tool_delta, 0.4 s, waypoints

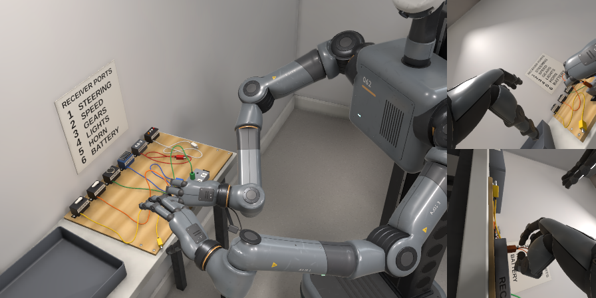R -183 871 914, -75 30 59, -64 -56 -53, 4, tips 17 32 108, 25 61 109, 6 44 75, -13 41 67. L -172 778 709, -75 50 44, 24 82 -52, 96, tips 17 13 122, 29 -106 123, 6 -107 125, -18 -107 121. Camera 929, -3 62 78, 100 5 0

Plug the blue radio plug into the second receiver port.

R480512474507515496499t500500500i501501500m500500500r500500500 L500499499499500499500
